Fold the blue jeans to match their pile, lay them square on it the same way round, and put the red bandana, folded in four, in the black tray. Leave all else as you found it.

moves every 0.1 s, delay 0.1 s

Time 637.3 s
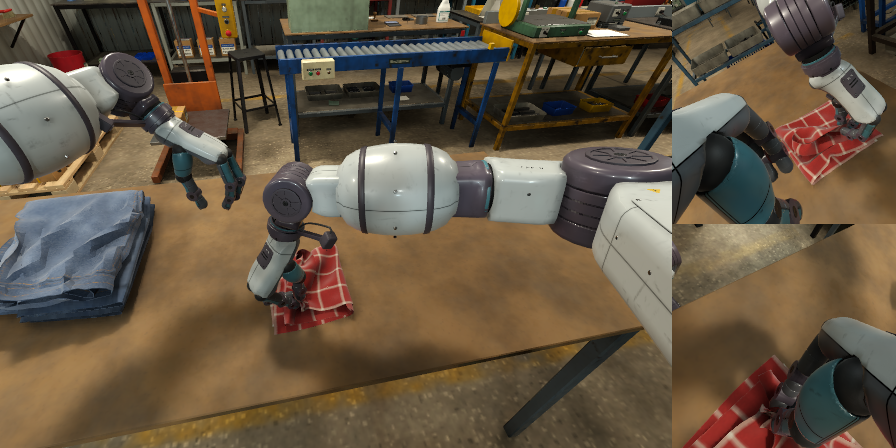C541 R478640352530594518419535453000t520545654i530563655m506562653e590564338 L437601386502599485400500491031t521467653i530417655m506416655e372548293 E488541

hold
hold
hold
hold
hold
R500500500500501500500
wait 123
Ri498474487
Rt504526489i499486494m500500498
R501499499t502499498i500512501m500518501
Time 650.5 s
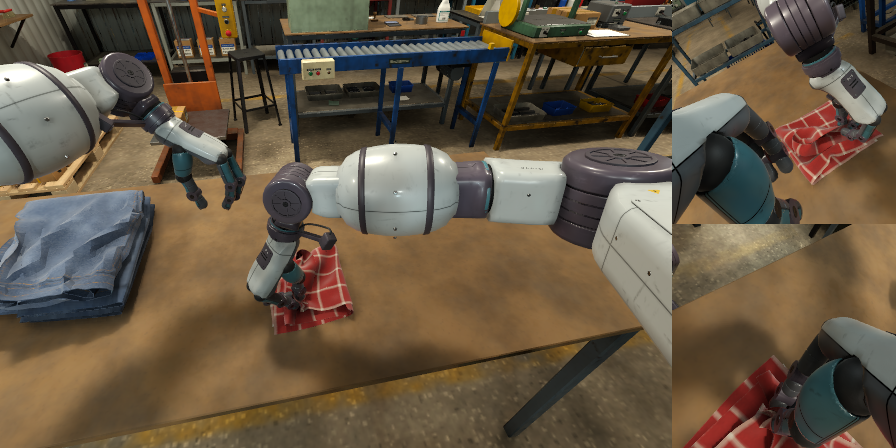C541 R478640352529594517418534453000t520546654i530563655m506562653e590564338 L437601386502599485400500491031t521467653i530417655m506416655e371548293 E488541

Rt501478500i499525500m500525501
Rt502473501i500529499m500523501
Rt500476501i500523499m500518501
Rt500491500i500510499
Ri500502500m500505500
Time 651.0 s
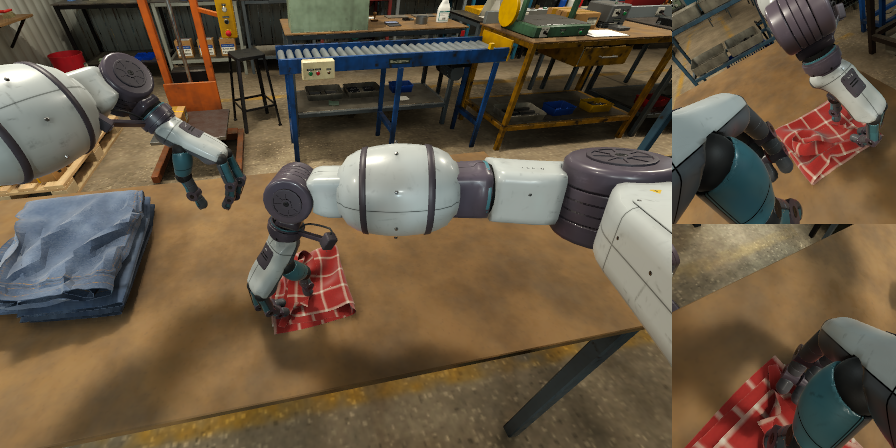C541 R479640352529594517418534453045t522524654i530591655m506588654e590564338 L437601386502599485400500491031t521467653i530417655m506416655e371548293 E488541

hold
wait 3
R500499500
R501498500
R501498500
R501498500
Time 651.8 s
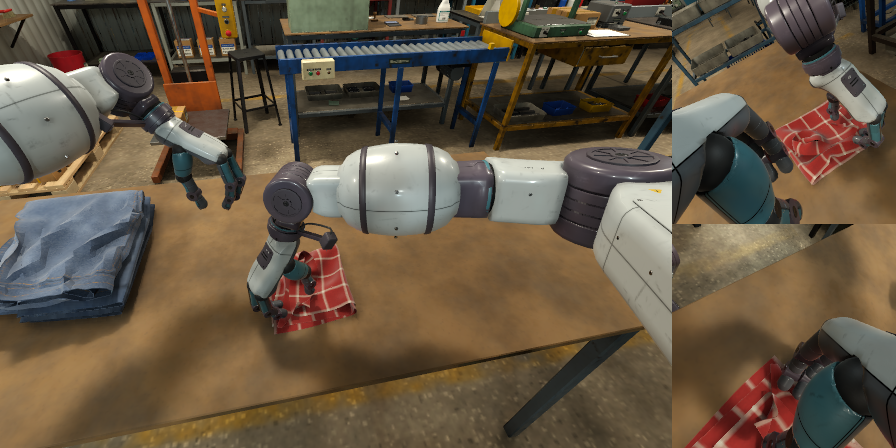C541 R479640352529594517418534453051t521522653i530593655m506593654e590564337 L437602386502599485400500491031t521467653i530417655m506416655e372548292 E488541

hold
hold
hold
R500496500 L506503500t500502500i500498500m500498499
R501492500499501501500 L513507501501499500500t500506500i500495500m500495499
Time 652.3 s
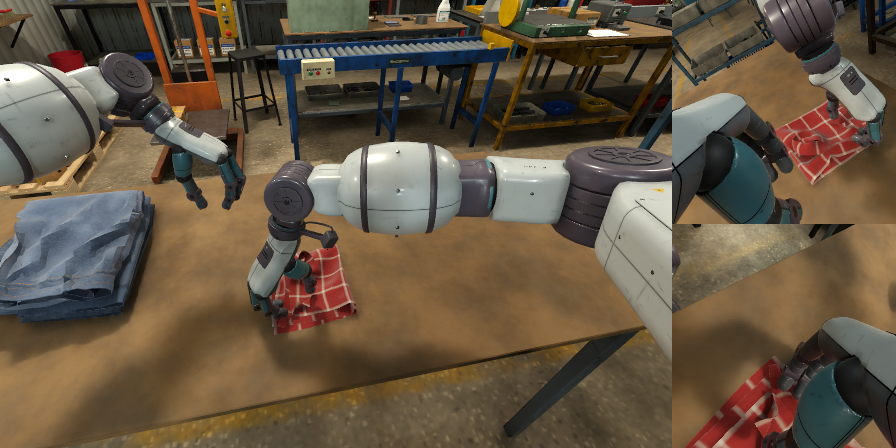C541 R479639352529594517418534453051t521522653i530593655m506593654e591564337 L437602386502599485400500491031t521467653i530416655m506416655e372548293 E488541

R501487501499502502500e505493500 L521511501502499500500t500509500i500491500m500492500
R502486502498502502500e508493499 L527513502503498501500t500508500i500492500m500492500
R503485502498503503500e510494498 L532515501504498501500
R505487502498504503500 L533516502504498500500
R507489503498505504500 L534517501503498500500
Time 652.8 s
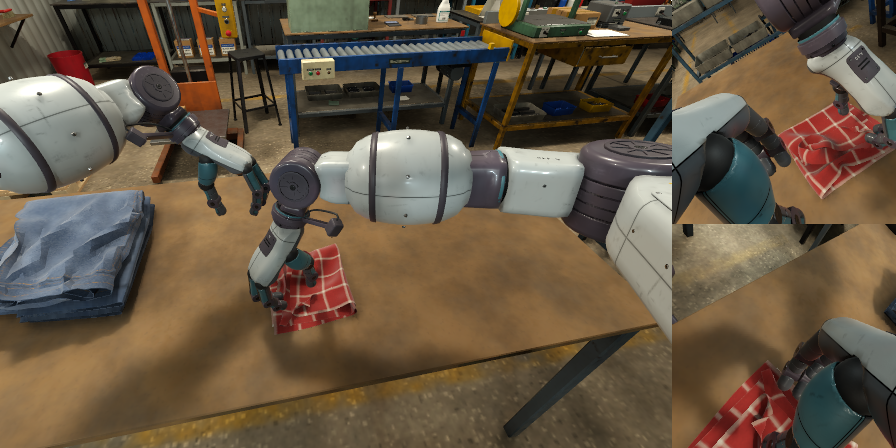C541 R480633352526595514415530456051t521522653i530593655m506593654e593561337 L449607387501599489401500489049t521477653i530407655m506407654e374550294 E488541

R510490504498506505500 L535515501503498500500e510505508
R514492504497506506500 L536514501e511503508
R516492505497506507500 L536514501503499500500e512504509
R518494505497507507500 L537514500503498500500e512506509
R520494506498507507500 L536514500503498500500e512506508
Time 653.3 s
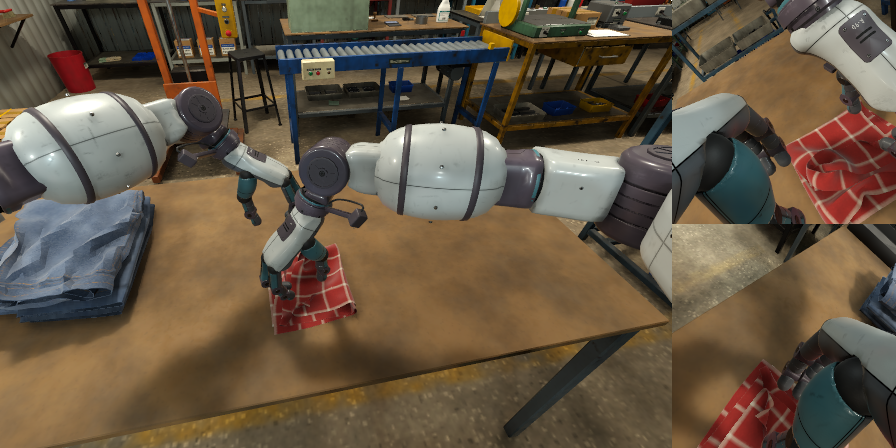C541 R485628353518598507409520464051t521522653i530593655m506593654e603561333 L467615388501600493401500486050t521477653i530407655m506407654e379553298 E488541

R521497506498507506500 L535514501503498500500e514506509
R521498506498507506500 L535515501e516506510
R521501506498506506500 L534516502502498500500e516506510
R521503505498505506500 L533518502502498500500e516508509
R520506505498505506500 L531517502503498500500e516507509
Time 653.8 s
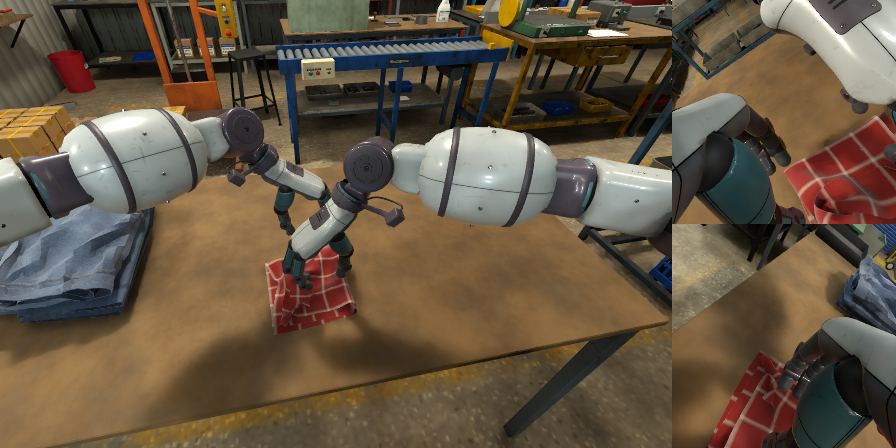C541 R495627356508600503404508474051t521522653i530593655m506593654e618563325 L485623389500600497402500482050t521477653i530407655m506407654e387556303 E488541

R519507505499504505500 L529516502e516506508
R516509504499503504500 L523514501502499500500
R513506503499502503500 L516511501
R507504502499502502500 L508506501
L503502500
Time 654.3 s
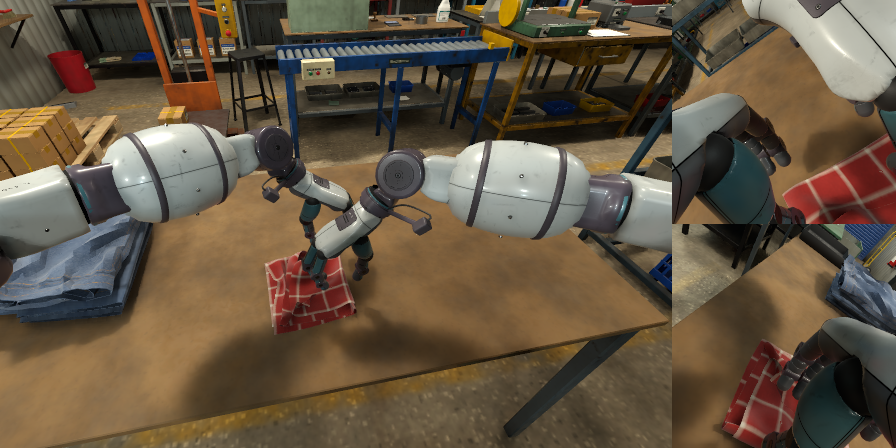C541 R503630358500600500402500480051t521522653i530593655m506593654e627565318 L497630390500600499402500481050t521477653i530407655m506407654e394559307 E488541

hold
hold
hold
R501503500500500501500 L500503500
R502506500 L501506501500500501500
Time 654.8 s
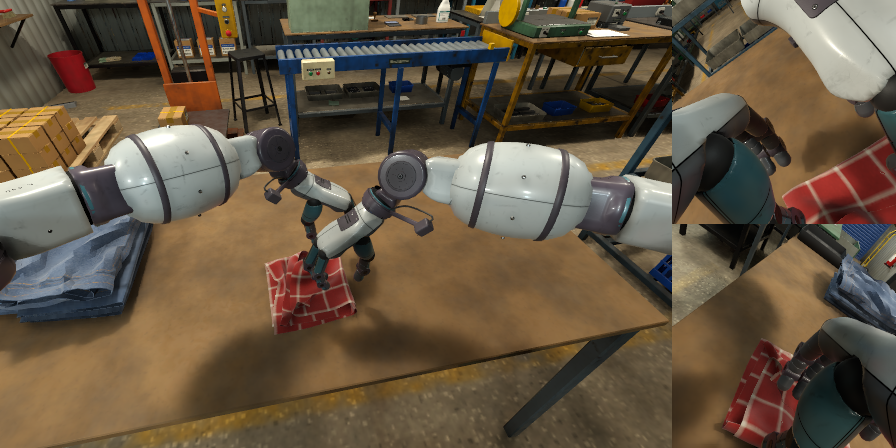C541 R503630358500600500402500480051t521522653i530593655m506593654e628566318 L497630390500600500402500481050t521477653i530407655m506407654e395560308 E488541

R502510501500500502500 L502510501
R502512501500500503500 L503511501500500502500
R503514501499500503500 L502514501
R504514501499500503500 L503514501500500502500
R504515501500500503500 L502515501500499502500
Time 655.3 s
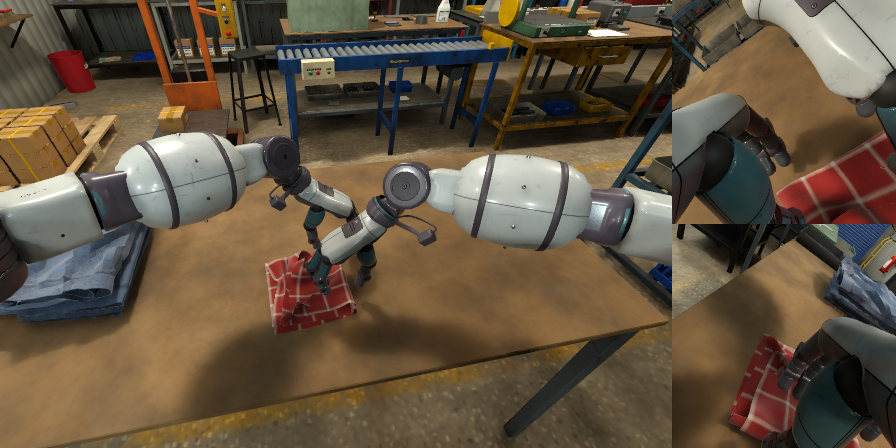C541 R504636359496600499402496480051t521522653i530593655m506593654e629569316 L498636391498600499402498481050t521477653i530407655m506407654e397562308 E488541

R503514500500500503500 L502514501e506501503
R503511500500500503500 L502511501500500501500e504500502
R502508500e502502498 L502507501
Re501499500 L500504500500500501500
L499501500
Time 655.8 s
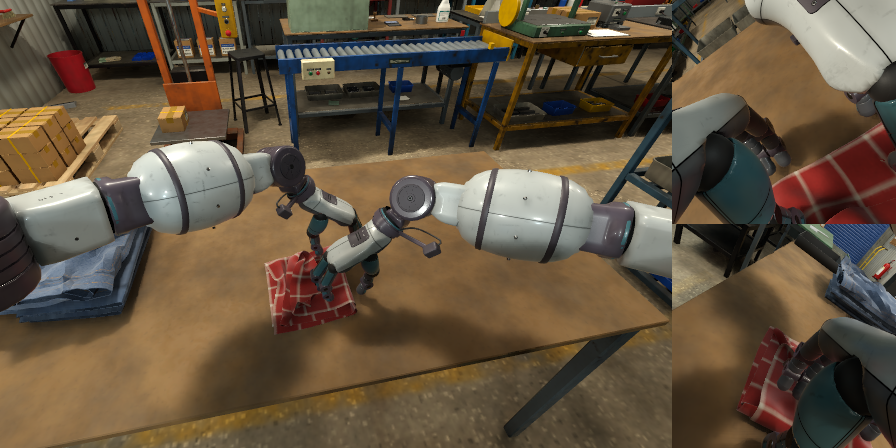C541 R505641359492600499402491480051t521522653i530593655m506593654e630572313 L499641391496600499402496480050t521477653i530407655m506407654e400563309 E488541

R500500500
hold
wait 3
L501500500
hold
hold
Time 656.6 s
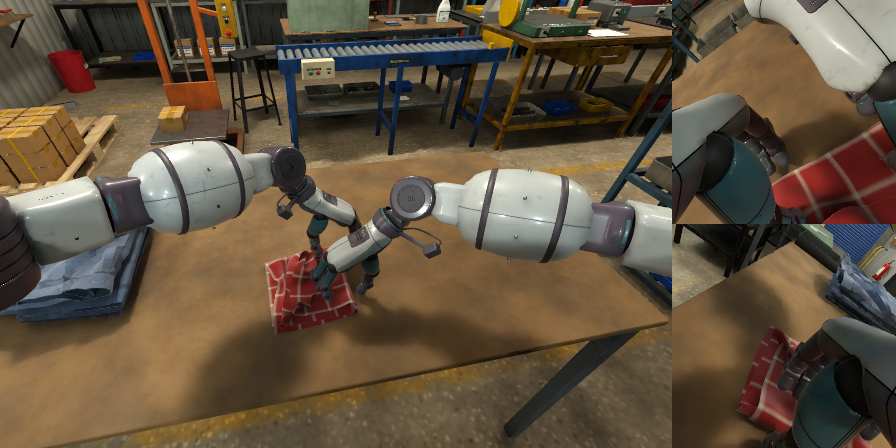C541 R506641359492600499402491480051t521522653i530593655m506593654e631571314 L499641391495600499402495480050t521477653i530407655m506407654e400563310 E488541

hold
L500501500
R499502500 L500502500
R499503500 L500503500
R500504500 L500503500
R500503500 L500503500
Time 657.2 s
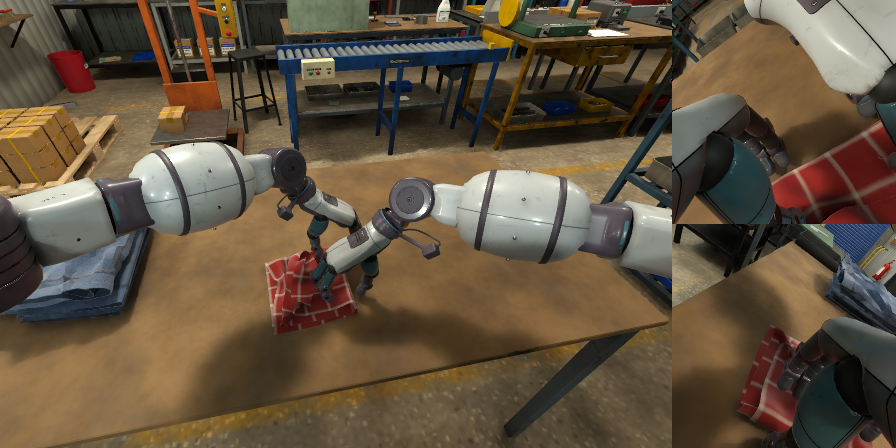C541 R505642359492600499402491480051t521522653i530593655m506593654e630572314 L499642391495600499402495480050t521477653i530407655m506407654e400563310 E488541

R500503500 L500502500
R499503500 L500502500
R500503500 L500503500
R500503500 L500503500
L500503500
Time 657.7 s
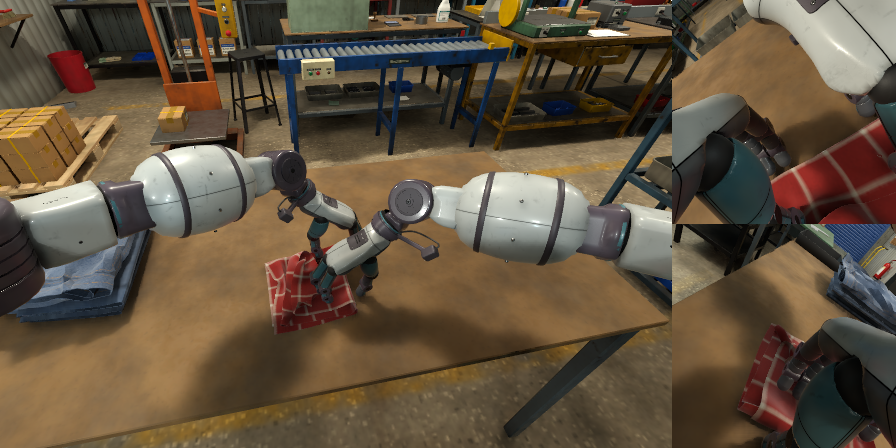C541 R505643359492600499402492480051t521522653i530593655m506593654e630572314 L499643391495600499402495480050t521477653i530407655m506407654e400564310 E488541

Rt500501500 L500503500
R500503500 L500504500
hold
R500503500499500501500 L499504501
hold
hold
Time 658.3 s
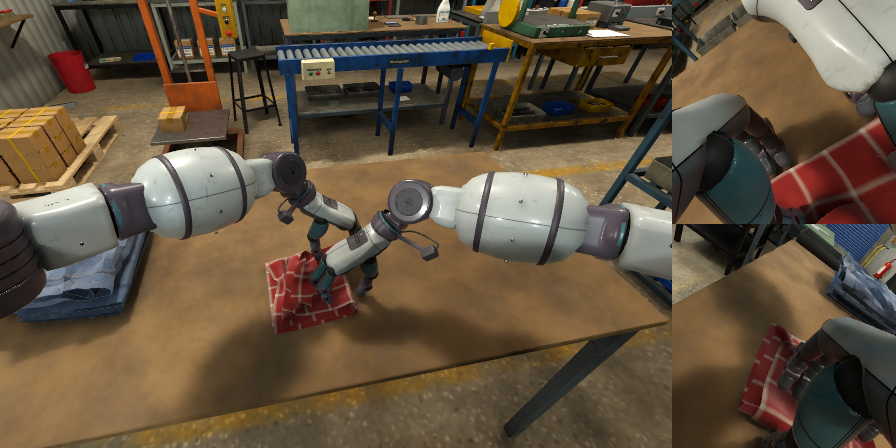C541 R505643359492600499402492480051t521522653i530593655m506593654e630573314 L499644391496600499402496480050t521477653i530407654m506407654e400565310 E488541

hold
Rt500503500i500498500m500498500 Lt500497500i500501500m500501500
R499503500t500506500i500495500m500495500 L498503500t500494500i500504500m500504500
R498503500i500495500 Lt500494500
R497503500i500494500m500495500 L497503500t500495500m500504500
R497503499t500505500i500494500m500495500 L496503500t500496500i500505500m500504500
R497503499t500505500i500494500m500495500 L495503500t500497500m500504500
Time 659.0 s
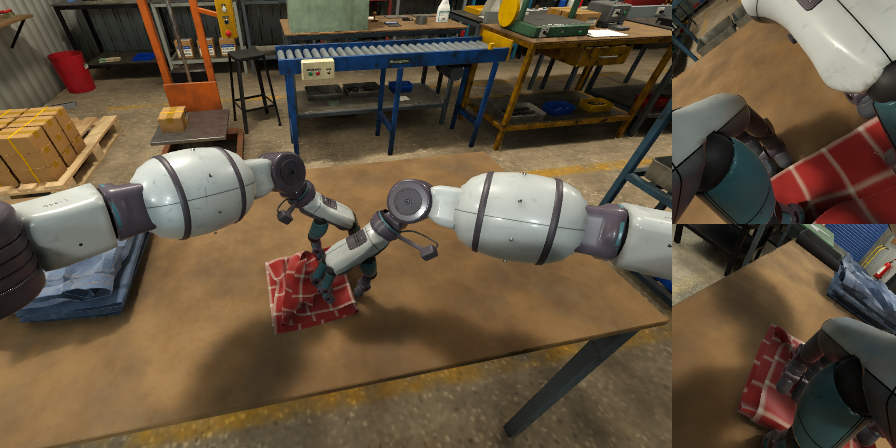C541 R505643359492600498402492480043t521525654i530588655m506588654e629573314 L498644391496600499402496480042t522472653i530409654m506410654e400565309 E488541

R497503499t500506500i500494500m500495500 L496503500t500497500i500505500m500504500
R497503500t501506500i500494500m500495500 L496503500t500496500i500505500m500504500
R497503500t501507500i500494500m500495500 L496503500i500505500m500504500
R497503500t500507499i500494500m500495500 L496503500t499496500i500505500m500504500
R497503499t500507499i500494500m500495500 L496503500t499496500i500506500m500504500
